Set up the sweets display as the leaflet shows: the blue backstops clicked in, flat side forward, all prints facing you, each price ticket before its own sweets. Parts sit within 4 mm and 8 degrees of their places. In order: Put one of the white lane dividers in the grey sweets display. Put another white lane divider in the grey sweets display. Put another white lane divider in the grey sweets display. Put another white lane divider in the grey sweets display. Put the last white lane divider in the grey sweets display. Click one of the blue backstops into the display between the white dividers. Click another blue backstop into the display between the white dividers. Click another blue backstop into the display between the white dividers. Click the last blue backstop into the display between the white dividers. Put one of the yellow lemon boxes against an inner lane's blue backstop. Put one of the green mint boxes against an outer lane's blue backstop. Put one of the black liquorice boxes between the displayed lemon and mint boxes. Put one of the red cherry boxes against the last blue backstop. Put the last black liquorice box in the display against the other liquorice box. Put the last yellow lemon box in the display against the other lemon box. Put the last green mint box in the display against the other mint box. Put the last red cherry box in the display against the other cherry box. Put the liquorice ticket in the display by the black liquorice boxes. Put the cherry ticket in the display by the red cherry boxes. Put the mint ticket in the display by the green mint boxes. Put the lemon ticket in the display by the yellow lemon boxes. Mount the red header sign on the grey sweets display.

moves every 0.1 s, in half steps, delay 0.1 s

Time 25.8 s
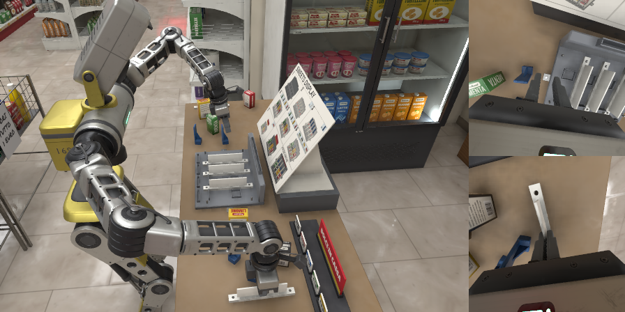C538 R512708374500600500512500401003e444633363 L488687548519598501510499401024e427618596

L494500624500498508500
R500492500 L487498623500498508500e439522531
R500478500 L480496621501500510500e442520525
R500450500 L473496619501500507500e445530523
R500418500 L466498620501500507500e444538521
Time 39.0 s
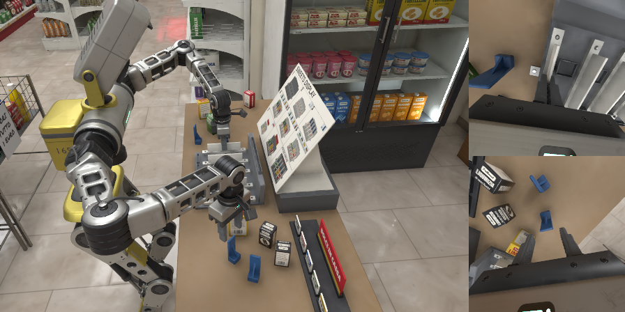C538 R492684404500600500434500424050e436625359 L484704528503600500510499400003e444626585

hold
L500500500
hold
hold
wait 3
L500500500500500500513
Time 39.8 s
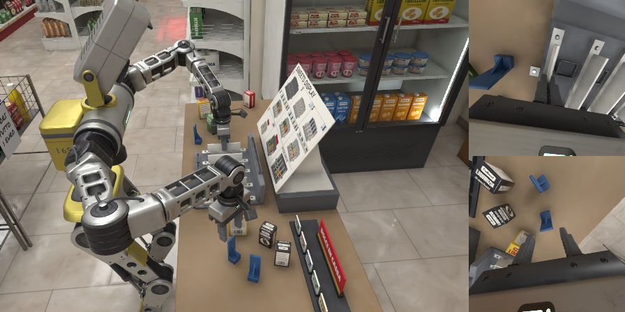C538 R492685404500600500434500424050e436625359 L484704528503600500510499400003e444626585

hold
hold
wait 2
R500512500500496500500 L500486500
R503526500500494500500 L500468500
R503544500500494500500 L500440500
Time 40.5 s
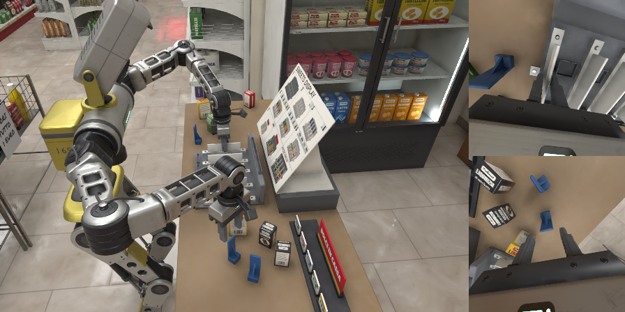C538 R492686404500600500436500423050e436626359 L484702528503600500510499400016e444625585

R503556500500496500500 L500418503500500500534
R500550500500498500500 L497426530501496501500
R500534500500498500460 L493446561500492503500
R499516501500500500460 L490470582500492503500
R500504500500500500460 L490490587501492504500
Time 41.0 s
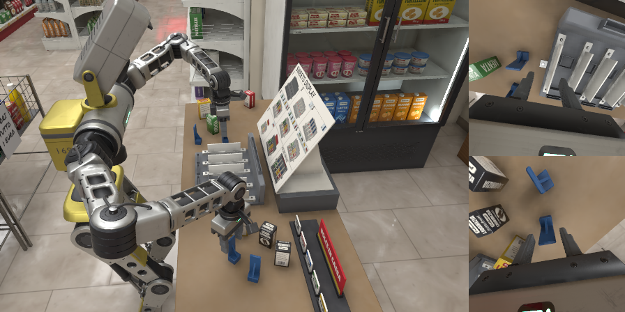C538 R492698404500600500438500422029e438629359 L483684539502600500514499401050e434620593

R500502500500500500490 L491500568501492504500e460504528
R500502500500500500490 L495504542500494503500
R500502500500500500490 L499502520
R500500500
R500488500 L500500500
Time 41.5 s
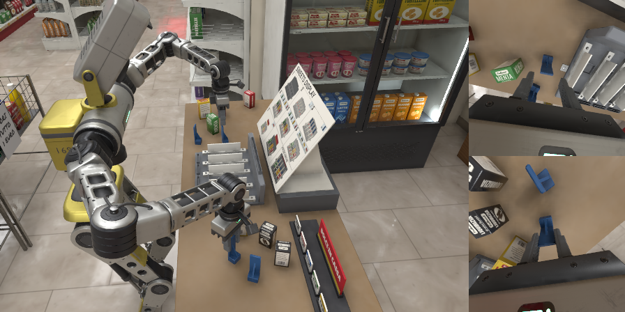C538 R492698404500600500438500422029e438628359 L481684550500600500518500402050e427621597

R500468500 L500500500
R500436500
R500408500
R500404506500498500500e496468504
R501416516500496500500
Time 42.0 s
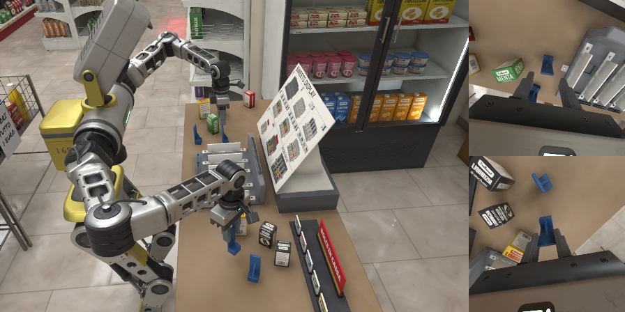C538 R492680405500600500438500421029e436624359 L481684550500600500518500402050e427621597

R500438548500488500500
R498462585500478500500
R497482610499470501500
R499498622500466500500e565464566
R499508625501466499500e566472573
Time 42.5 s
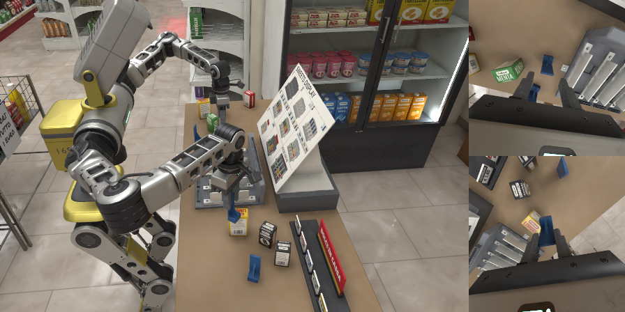C538 R492670428500600499457499410029e448615371 L481684550500600500518500402050e427621597

R498510626501466499500e564480580
R498512626501466501500
R499510625501468501500
R499514625501468499500
R498518623501466499500
